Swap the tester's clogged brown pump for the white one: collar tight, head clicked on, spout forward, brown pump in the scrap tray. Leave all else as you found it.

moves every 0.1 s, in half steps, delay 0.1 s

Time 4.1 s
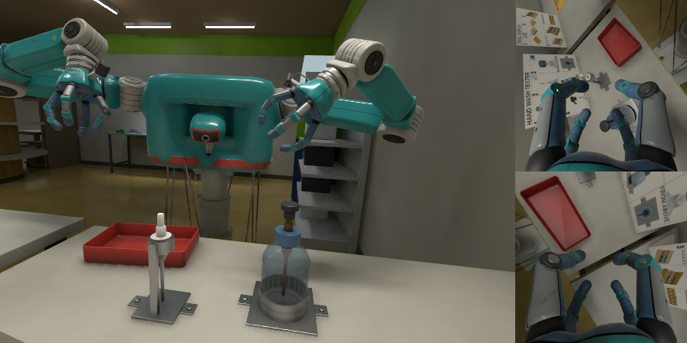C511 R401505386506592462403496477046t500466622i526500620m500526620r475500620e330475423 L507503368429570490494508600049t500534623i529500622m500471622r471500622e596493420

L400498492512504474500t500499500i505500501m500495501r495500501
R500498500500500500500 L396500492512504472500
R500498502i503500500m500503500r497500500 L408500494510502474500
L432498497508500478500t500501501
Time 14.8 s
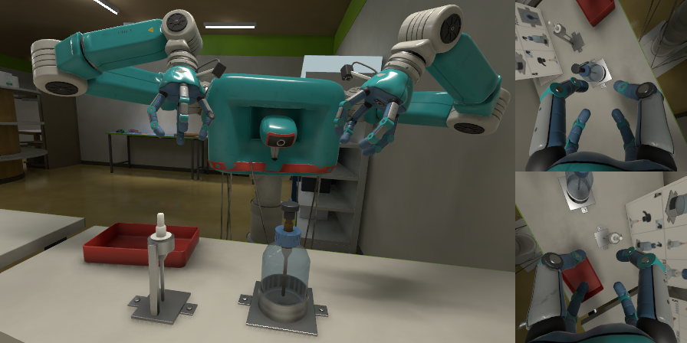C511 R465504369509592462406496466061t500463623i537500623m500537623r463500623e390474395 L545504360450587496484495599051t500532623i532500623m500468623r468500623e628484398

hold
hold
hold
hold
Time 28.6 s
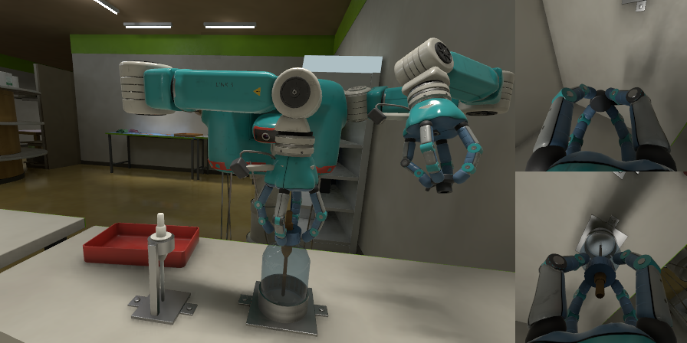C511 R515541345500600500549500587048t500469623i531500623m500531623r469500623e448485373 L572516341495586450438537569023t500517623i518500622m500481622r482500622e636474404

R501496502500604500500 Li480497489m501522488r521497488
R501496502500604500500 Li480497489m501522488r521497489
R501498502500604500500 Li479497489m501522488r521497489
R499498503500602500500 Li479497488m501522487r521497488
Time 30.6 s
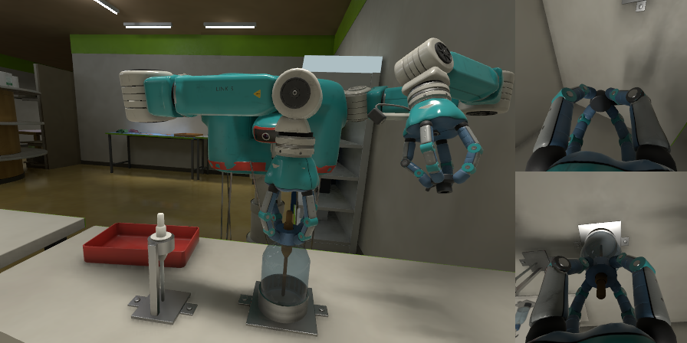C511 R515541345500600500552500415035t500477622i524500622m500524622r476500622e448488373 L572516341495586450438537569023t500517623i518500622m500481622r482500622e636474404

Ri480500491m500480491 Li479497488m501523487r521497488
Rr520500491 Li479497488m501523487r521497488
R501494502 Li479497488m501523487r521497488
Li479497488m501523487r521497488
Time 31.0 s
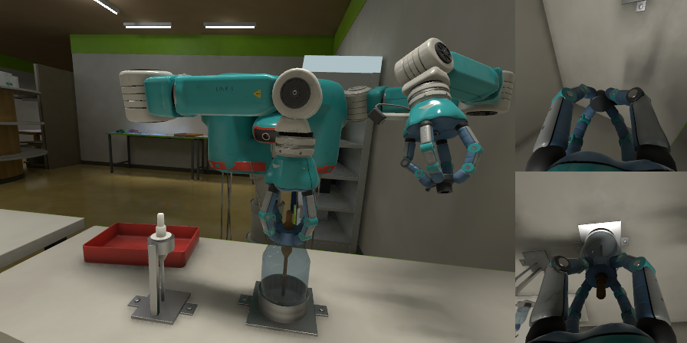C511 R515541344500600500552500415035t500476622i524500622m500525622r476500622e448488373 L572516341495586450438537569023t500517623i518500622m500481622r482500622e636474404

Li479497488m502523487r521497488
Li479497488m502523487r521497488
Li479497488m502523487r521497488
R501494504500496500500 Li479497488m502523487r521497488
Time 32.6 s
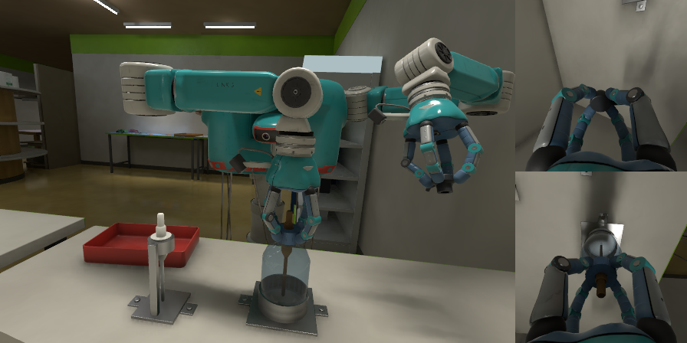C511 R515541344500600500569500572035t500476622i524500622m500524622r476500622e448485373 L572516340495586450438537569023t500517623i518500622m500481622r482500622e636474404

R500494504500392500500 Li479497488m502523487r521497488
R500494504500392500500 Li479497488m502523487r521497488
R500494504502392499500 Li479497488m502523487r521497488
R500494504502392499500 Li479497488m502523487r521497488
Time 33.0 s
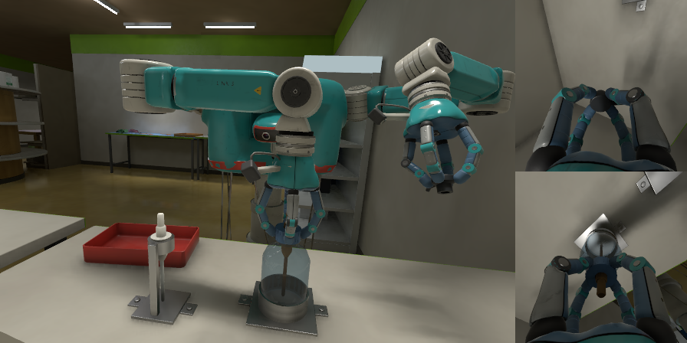C511 R515541344500600500497500600035t500476622i524500622m500524622r476500622e448484373 L572516340495586450438537569023t500517623i518500622m500481622r482500622e636474404

R500494504500394500500e499490498 Li479497488m502523487r521497488
R500494504500396500500 Li479497488m502523487r521497488
R500494504500410500500 Li479497488m502523487r521497488
R500494504500430500500t500514494i479500490m500479491r521500490 Li479497488m502523487r521497488
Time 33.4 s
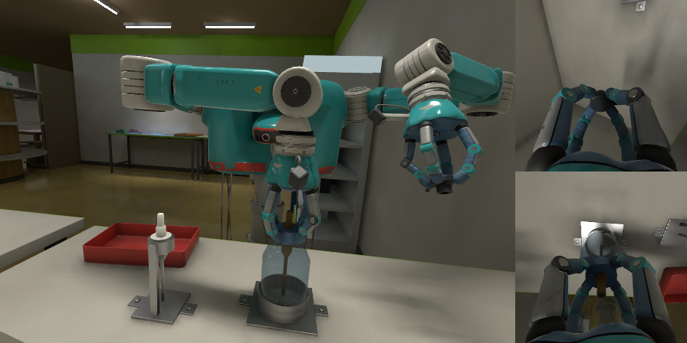C511 R515541344500600500429500570035t500476622i524500622m500524622r476500622e448483372 L572516340495586450438536569023t500517623i518500622m500481622r482500622e636474404

R500494504500462500500t500505498i492500497m500492497r508500497 Li479497488m502523487r521497488
Rt500499500i501500500m500501500r499500500 Li479497488m502523487r521497488
R500494504500504500500t500498500i502500500m500502500r498500500 Li479497488m502523487r521497488
R500496504500514500500t500497500i502500500m500503500r497500500 Li479497488m502523487r521497488
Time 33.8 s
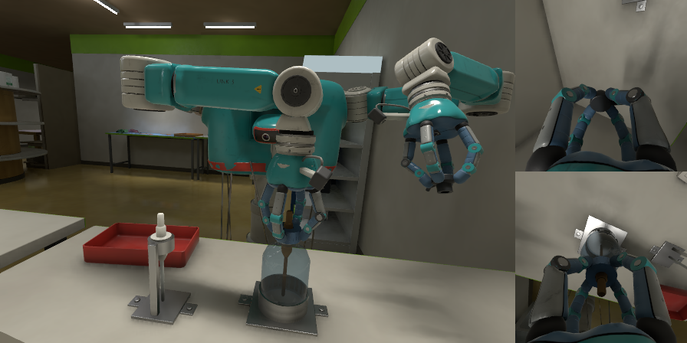C511 R515540344500600500414500552038t500474623i526500623m500526623r475500623e448483372 L572516340495586450438537569023t500517623i518500622m500481622r482500622e636474404

R499496503500532500500t500497500i502500500m500503500r497500500 Li479497488m502523487r521497488
R498498501500554500500 Li479497488m502523487r521497488
R498498501500578500500 Li479497488m502523487r521497488
R499498503500594500500i501500500r498500500e500498500 Li479497488m502523487r521497488
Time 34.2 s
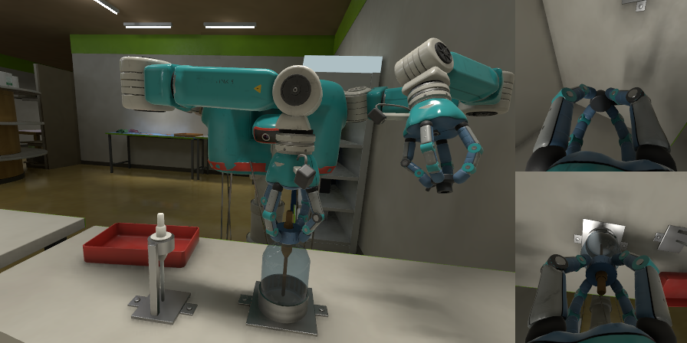C511 R515540345500600500434500575044t500471623i529500623m500529623r472500623e448483373 L572516341495586450438537569023t500517623i518500622m500481622r482500622e636474404

R501498502500600500500t500499500i502500500m500501500r498500500 Li479497488m502523487r521497488
R501496502500604500500t500498500m500502500 Li479497488m502523487r521497488
R499498503500604500500r498500500 Li479497488m502523487r521497488
R499498503500604500500i501500500 Li479497488m502523487r521497488
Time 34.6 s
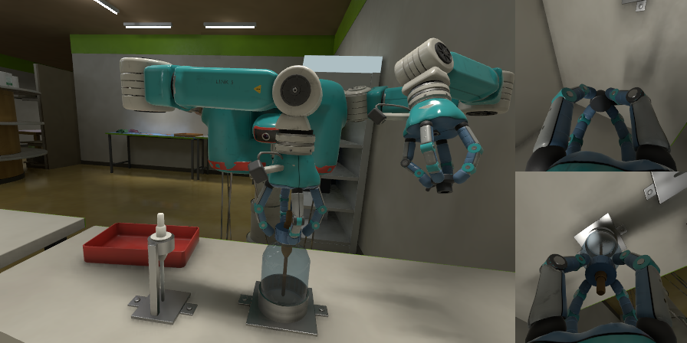C511 R515540345500600500502500600047t500470623i530500623m500530623r470500623e448483373 L572516341495586450438537569023t500517623i518500622m500481622r482500622e636474404

R501498502500604500500 Li479497488m502523487r521497488
R501496502500604500500e502498499 Li479497488m502523487r521497488
R500496500500602500500 Li479497488m502523487r521497488
R500496500500604500500 Li479497488m502523487r521497488
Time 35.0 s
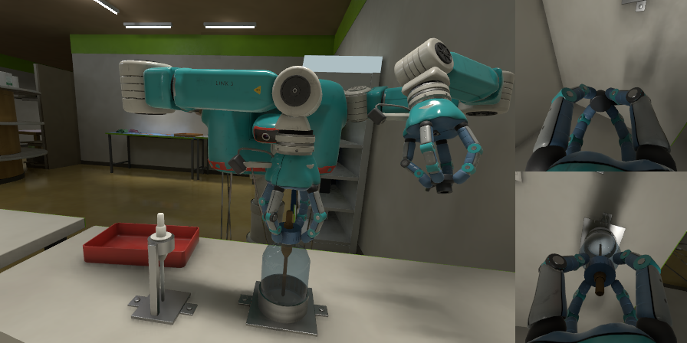C511 R515540345500600500570500571049t500469623i531500623m500531623r469500623e448484373 L572516341495586450438537569023t500517623i518500622m500481622r482500622e636474404

R499498503500604500500 Li479497488m502523487r521497488
R499498503500604500500 Li479497488m502523487r521497488
R501496502500604500500 Li479497488m502523487r521497488
R501496502500604500500e502498499 Li479497488m502523487r521497488
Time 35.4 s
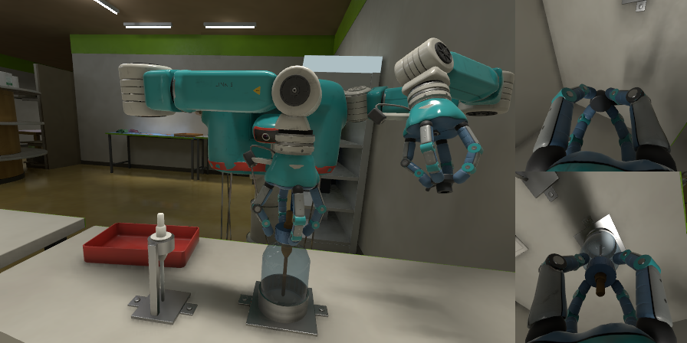C511 R515540345500600500600500503049t500469623i531500623m500531623r469500623e448485373 L572516341495586450438537569023t500517623i518500622m500481622r482500622e636474404

R501498502500602500500 Li479496488m502523487r521497488
R499498503500600500500 Li479496488m502523487r521496488
R499496503500588500500 Li479496488m502523487r521496488
R499496503500570500500t500503500i496500500m500497500r503500500 Li479496488m502523487r521496488
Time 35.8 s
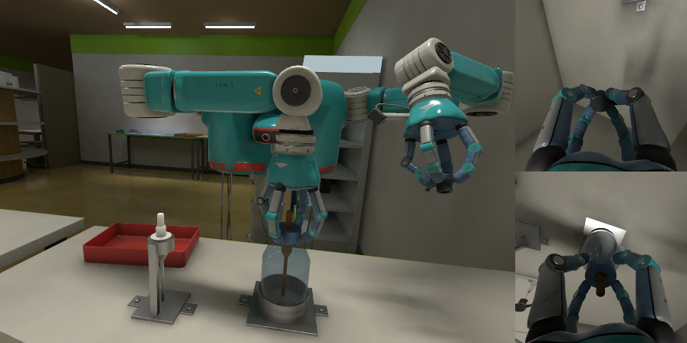C511 R515540345500600500576500435049t500469623i531500623m500531623r469500623e448486373 L572516341495586450438537569023t500517623i518500622m500481622r482500622e636474404

R501498502500544500500m500496500r504500500 Li479496488m502523487r521496488
R501498502500524500500t500504500i496500500 Li479496488m502523487r521496488
R501496502500512500500t500504500i495500500m500496500r504500500 Li479496488m502523487r521496488
Rm500496500r504500500 Li479496488m502524487r521496488
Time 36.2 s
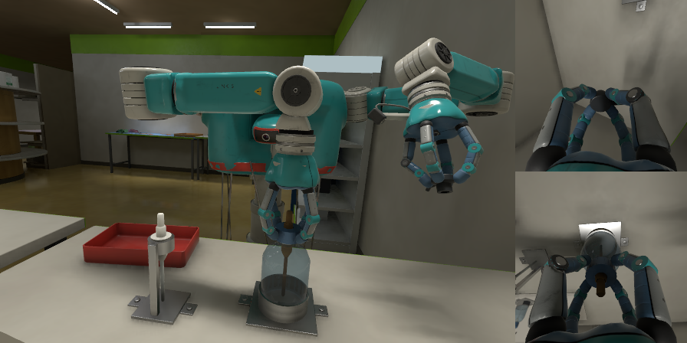C511 R515540345500600500554500416042t500473623i527500623m500528623r472500623e448487373 L572516341495586450438537569023t500517623i518500622m500481622r482500622e636474404

Rt500503500m500496500 Li479496488m502524487r521496488
R499498503500494500500t500504498i492500497m500492497r508500497 Li479496488m502524487r521496488
R499498503500472500500t500515493i477500488m500477489r523500489 Li479496488m502523486r521496488
R499496503500446500500t500524487i466500478m500465478r535500479 Li479496488m502523486r521496488
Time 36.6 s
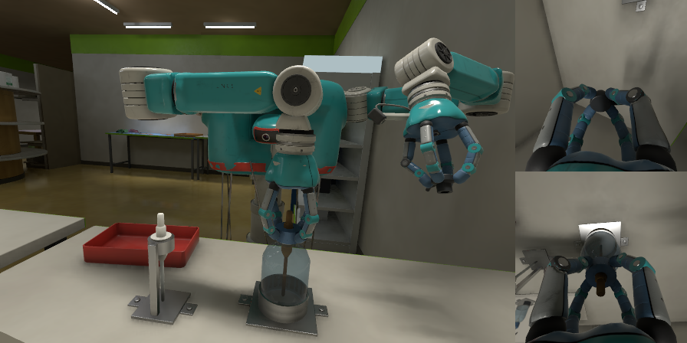C511 R515540345500600500556500417037t500475622i524500623m500526623r474500623e448487373 L572516341495586450438537569023t500517623i518500622m500481622r482500622e636474404

R501494502500420500500i467500480m500467480r533500480 Li479496488m502523487r521496488
R501494502500402500500t500516492i475500487m500474487r525500487e500488500 Li479496488m502523487r521496488
R501492502500396500500t500514493i478500489m500478489r522500489 Li479496488m502523487r521496488
R501492502500394500500t500514494r522500490 Li479496488m502523487r521496488
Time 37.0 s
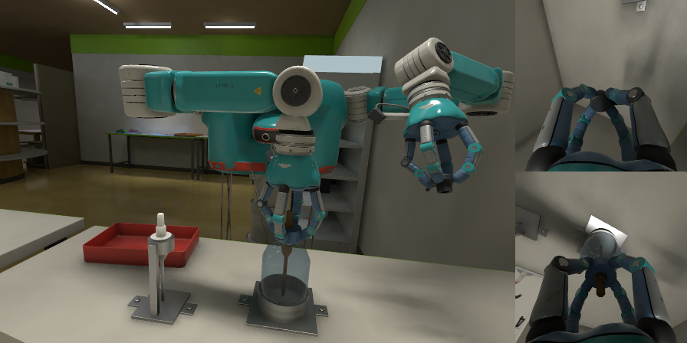C511 R515540345500600500593500464035t500477622i523500622m500525622r475500622e448486373 L572516340495586450438537569023t500517623i518500622m500481622r482500622e636474404

R501492502500392500500i478500490m500478490 Li479496488m502523487r521496488
R501492502500392500500t500516492i476500487m500475487r525500487 Li479496488m502523487r521496488
R501492502499392498500t500518491i473500485m500473485r528500485 Li479496488m502523487r521496488
R501492502499392498500t500520489i470500482m500470483r530500483e499488498 Li479496488m502523487r521496488
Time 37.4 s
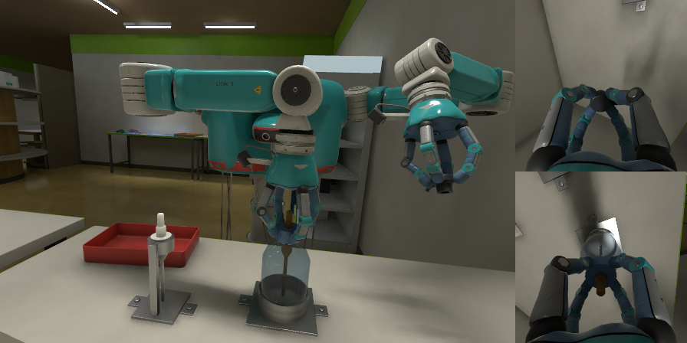C511 R515540345500600500591500541035t500476622i523500622m500524622r475500622e448485373 L572516340495586450438537569023t500517623i518500622m500481622r482500622e636474404

R501492504500392500500 Li479496488m502523487r521496488
R501490504500394500500t500520490i471500483 Li479496488m502523487r521496488
R501490504500394500500 Li479496488m502523487r521496488
R501490504500392500500 Li479496488m502523487r521496488
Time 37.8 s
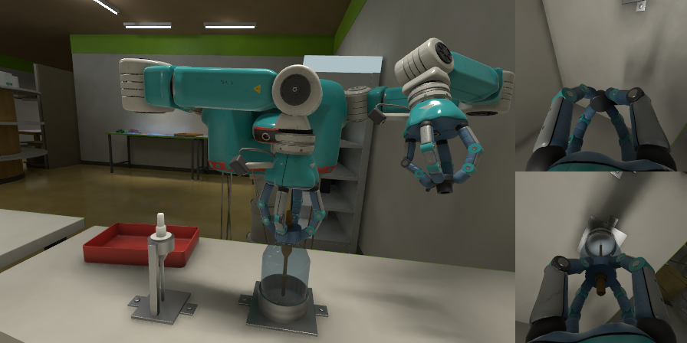C511 R515540344500600500535500594034t500477622i523500622m500524622r475500622e448484373 L572516340495586450438536569023t500517623i518500622m500481622r482500622e636474404

R501490504500392500500 Li479496488m502523487r521496488
R502490506499392498500t500519490m500471484r529500484e497488499 Li479496488m502523487r521496488
R502490506499392498500 Li479496488m502523487r521496488
R502488506500394500500 Li479496488m502523487r521496488
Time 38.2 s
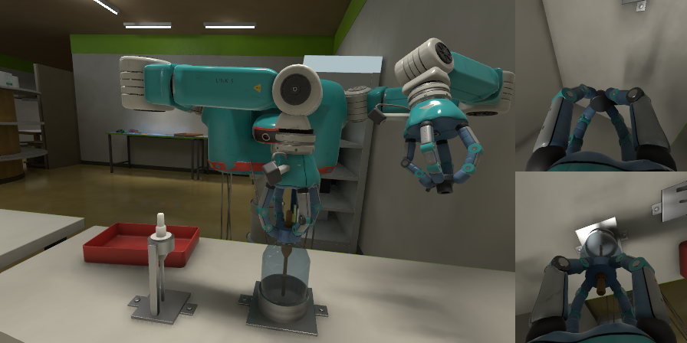C511 R515540344500600500458500591034t500477622i523500622m500524622r475500622e448483373 L572516340495587450438536569023t500517623i518500622m500481622r482500622e636474404

R502488506500410500500 Li479496488m502523487r521496488
R500492504500430500500 Li479496488m502523487r521496488
R499498503500460500500 Li479496488m502523487r521496488
Rt500517492i474500486m500474486r526500486 Li479496488m502523487r521496488
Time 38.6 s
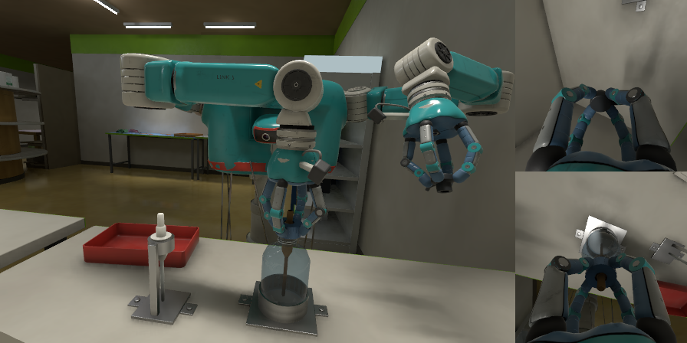C511 R515539345500600500414500551034t500477622i523500622m500524622r475500622e448482372 L572516341495586450438537569023t500517623i518500622m500481622r482500622e636474404

Rt500513494i480500490m500479490r521500490 Li479496488m502523487r521496488
R499500503500500500500 Li479496488m502523487r521496488
R499496503i479500490 Li479496488m502523487r521496488
R498480501t500515494i477500489m500477489r523500489 Li479496488m502523487r521496488
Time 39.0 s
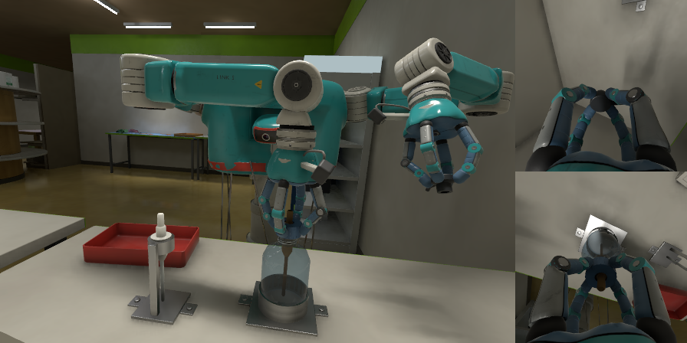C511 R515539345500600500413500549035t500476622i523500622m500525622r475500622e448482372 L572516341495586450438537569023t500517623i518500622m500481622r482500622e636474404

R498460501t500514494i478500490m500478490r522500490 Li479496488m502523487r521496488
R499440503 Li479496488m502523487r521496488
R498430507500504500500 Li479496488m502523487r521496488
R490440523500526500500i479500490r521500490e485464499 Li479496488m502523487r521496488
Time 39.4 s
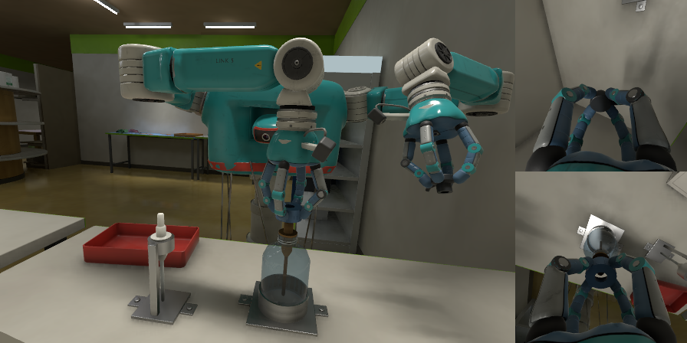C511 R515530345500600500413500550035t500476622i523500622m500525622r475500622e448479372 L572516341495586450438537569023t500517623i518500622m500481622r482500622e636474404

R478462547500554500500 Li479496488m502523487r521496488
R465486565500574500500 Li479496488m502523487r521496488
R460502573500586500500i478500489m500477489r522500490 Li479496488m502523487r521496488
R461510575501592502500t500516492i475500487m500475487r525500487 Li479496488m502523487r521496488
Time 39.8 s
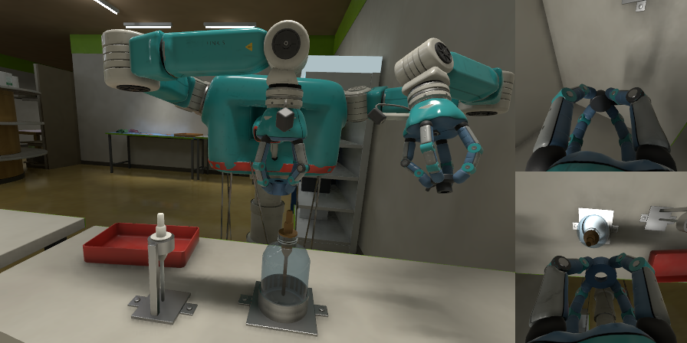C511 R510524355500600499441501581035t500476622i523500622m500525622r475500622e441474372 L572516341495586450438537569023t500517623i518500622m500481622r482500622e636474404

R463514576503592501500t500519491i472500485m500472485r528500485 Li479496488m502523487r521496488
R465526569502592499500t500519490i471500483m500471483r529500484e462512506 Li479496488m502523487r521496488
R469540559500592500500e468516506 Li478496488m502523487r521496488
R475560546501592502500e476530505 Li478496488m502523487r521496488
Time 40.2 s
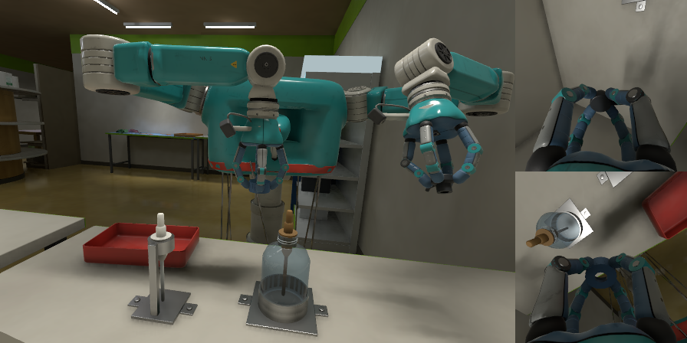C511 R502529370500600499504501600034t500477622i523500622m500524622r475500622e430476374 L572516341495586450438537569023t500517623i518500622m500481622r482500622e636474404

R483576534502592499500 Li479496488m502523487r521496488
R489592526502592499500 Li479496488m502523487r521496488
R491602521500592500500 Li479496488m502523487r521496488
R494604517500590500500 Li478496488m502523487r521496488
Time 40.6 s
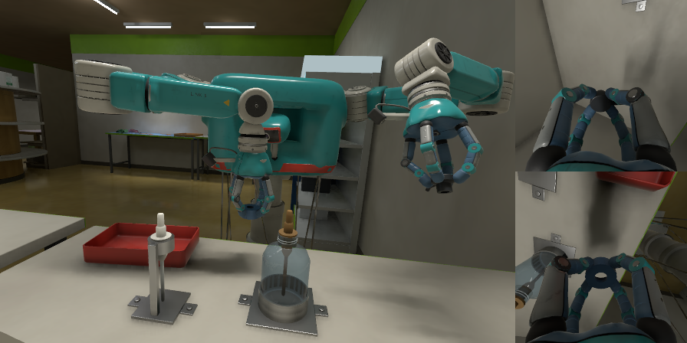C511 R499547377500600500566500575034t500477622i523500622m500524622r475500622e426485375 L572516341495586450438537569023t500517623i518500622m500481622r482500622e636474404

R493598516500586500500 Li478496488m502523487r521496488
R492582514500570500500 Li478496488m502523487r521496488
R495560508500550500500 Li479496488m502523487r521496488
R498542505500528500500t500513494i479500490m500478490r522500490 Li479496488m502523487r521496488
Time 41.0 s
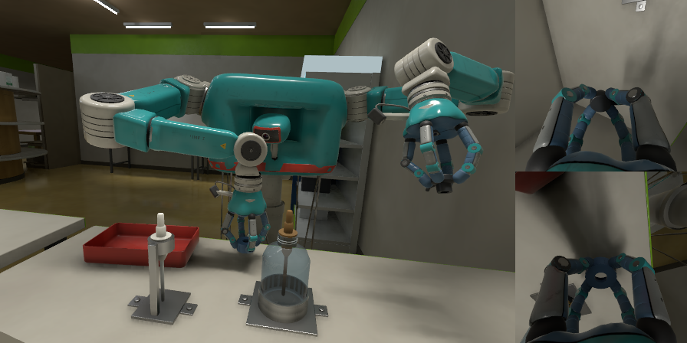C511 R497567379500600500596500528034t500477622i523500622m500524622r475500622e425500378 L572516341495586450438537569023t500517623i518500622m500481622r482500622e636474404

R499530503t500513495i480500491m500479491r521500491 Li479496488m502523487r521496488
R499516503 Li478496488m502523487r521496488
Rm500479490 Li478496488m502523487r521496488
R501498502498500501500 Li478496488m502523487r521496488
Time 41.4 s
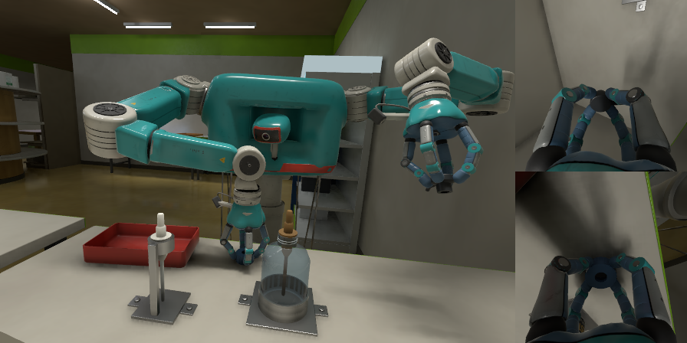C511 R497572380500600500598500520035t500476622i523500622m500525622r475500622e426505380 L572516341495586450438537569023t500517623i518500622m500481622r482500622e636474404

Li478496488m502523487r521496488
Rt500512495i481500491m500480491r520500491 Li478496488m502523487r521496488
Rt500510496i484500493m500484493r516500493 Li478496488m502523487r521496488
R500496500t500504499i494500498m500494498r506500498 Li478496488m502523487r521496488
Rt500499500i501500500m500501500r499500500 Li478496488m502523487r521496488
Rt500498500i502500500m500502500r498500500 Li478496488m502523487r521496488
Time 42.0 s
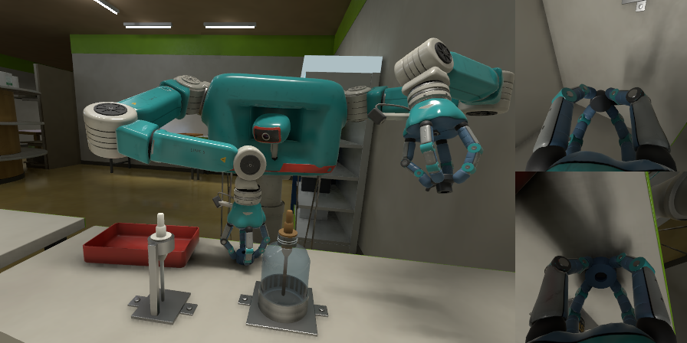C511 R497572380500600500598500520036t500476623i524500623m500525622r474500622e426505380 L572516341495586450438537569023t500517623i518500622m500481622r482500622e636474404

Rt500497500i503500500m500503500r497500500 Li478496488m502523487r521496488
R501494502t500496500i504500500m500504500r496500500 Li478496488m502523487r521496488
R501490502t500493500i508500500m500507500r493500500 Li478496488m502523487r521496488
R501486502t500493500 Li478496488m502523487r521496488
R498480501 Li478496488m502523487r521496488
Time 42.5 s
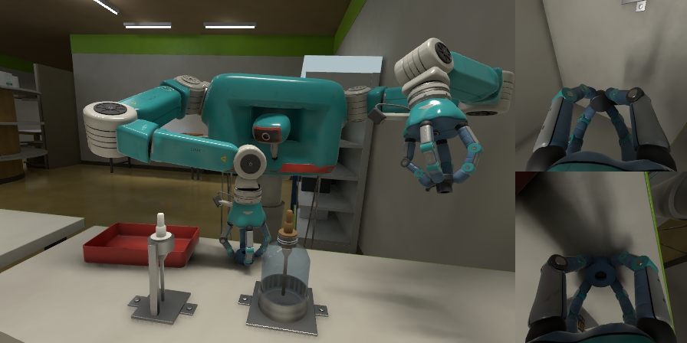C511 R497571380500600500598500520047t500470623i529500623m500530623r469500623e426505379 L572516341495586450438537569023t500517623i518500622m500481622r482500622e636474404

R498466501i503500500 Li478496488m502523487r521496488
R500450500499504498500t500503500i496500500m500496500r503500500 Li478496488m502523487r521496488
R504430499494526496500t500509500r509500500 Li478496488m502523487r521496488
R504414494490550491500t500507501 Li478496488m502523487r521496488
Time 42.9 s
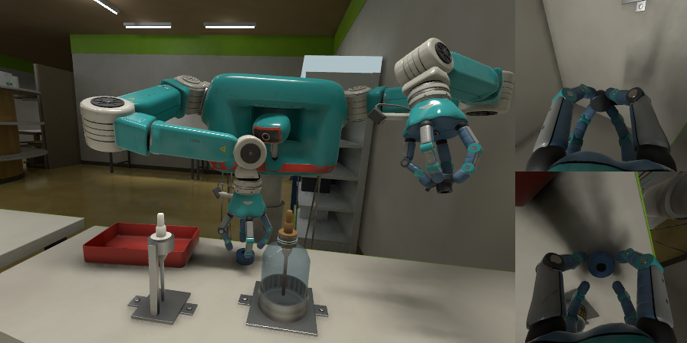C511 R497565379500600500598500519054t500466623i533500623m500534623r466500623e425501379 L572516341495586450438537569023t500517623i518500622m500481622r482500622e636474404

R505406492488568485500i496500500m500496500r504500500 Li478496488m502523487r521496488
R506406489487576484500t500503500i496500500m500496500r503500500 Li478496488m502523487r521496488
R509412484488578481500i496500501m500496501 Li478496488m502523487r521496488
R512420476489578478500i499500500m500499500r501500500e496472495 Li478496488m502523487r521496488
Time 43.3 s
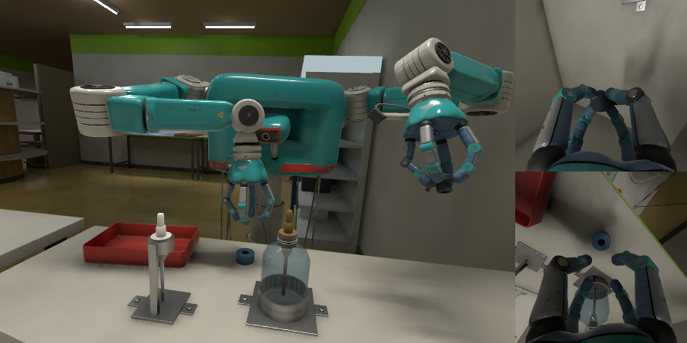C511 R498546377507599489596490474041t500474623i528500623m500528623r473500623e422495378 L572516341495586450438537569023t500517623i518500622m500481622r482500622e636474404

R516432468492576475500t500505498i494500498m500494498r506500498 Li478496488m502523487r521496488
R521442460494576472500t500500501i499500500m500498500r501500500 Li478496488m502523487r521496488
R526454451495576470500t500499501r500500501 Li478496488m502523487r521496488
R530462443496574467500t500498501i501500501 Li478496488m502523487r521496488
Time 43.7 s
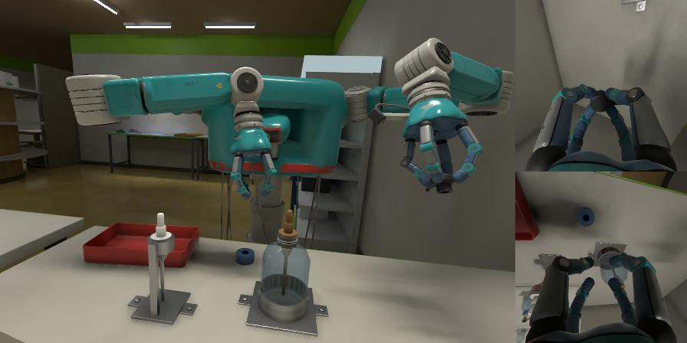C511 R502531370515596477564472428033t500477622i524500622m500524622r477500622e422490377 L572516341495586450438537569023t500517623i518500622m500481622r482500622e636474404

R530468439497572465500 Li478496488m502523487r521496488
R532472438498572462500 Li478496488m502523487r521496488
R532480438500568461500 Li478496488m502523487r521496488
R531492443501560463500 Li478496488m502523487r521496488
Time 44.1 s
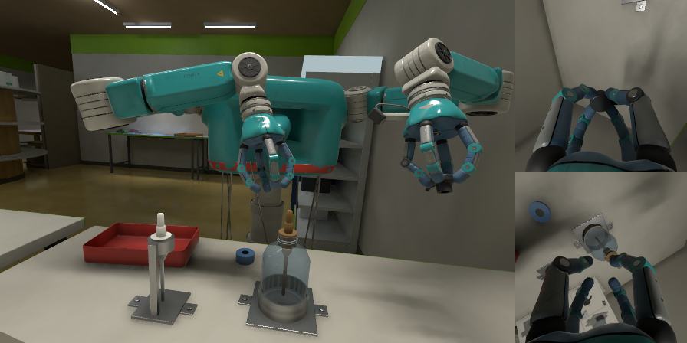C511 R509524357523590464509461408036t500475623i525500623m500525623r475500623e426493376 L572516341495586450438537569023t500517623i518500622m500481622r482500622e636474404

R524514456501538476500 Li478496488m502523487r521496488
R515536473499518487500 Li478496488m502523488r521496488
R509546486 Li478496488m502523488r521496488
R507542491 Li478496488m502523487r521496488
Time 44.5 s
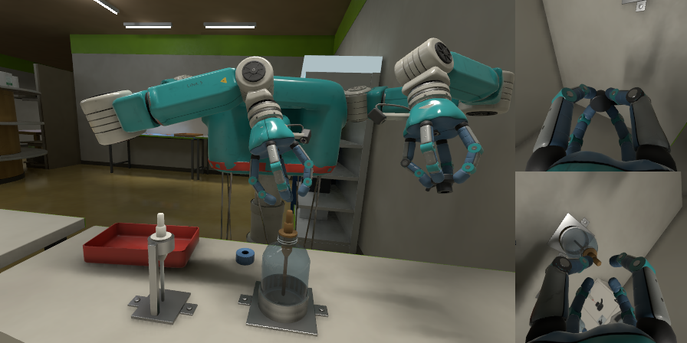C511 R514527347528586457474464410036t500475623i525500623m500525623r475500623e429499377 L572516341495586450438537569023t500517623i518500622m500481622r482500622e636474404

R505524496 Li478496488m503523487r521496488
R502508499500500500500e500498500 Li478496488m503523487r521496488
Li478496488m503523487r521496488
R499494503 Li478496488m503523487r521496488
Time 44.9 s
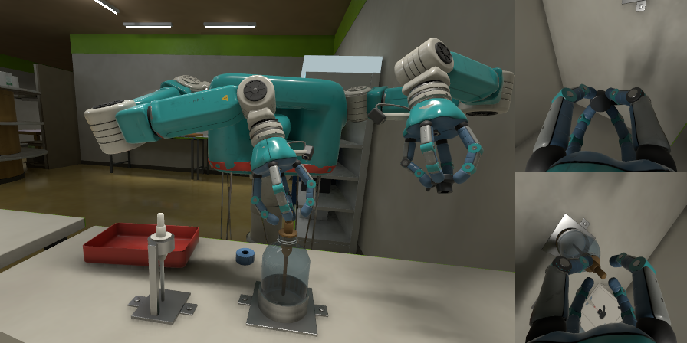C511 R515534345528586457474464411036t500475623i525500623m500525623r475500623e430503378 L572516341495586450438537569023t500517623i518500622m500481622r482500622e636474404

Rt500505500i496500500m500496500r505500500 Li479496488m503523487r521496488
Rt500506500i495500500m500495500 Li479496488m503523487r521496488
R501498502t500506500i495500500m500495500r505500500 Li478496488m503523487r521496488
Rt500506500i495500500m500495500r506500500 Li478496488m503523487r521496488
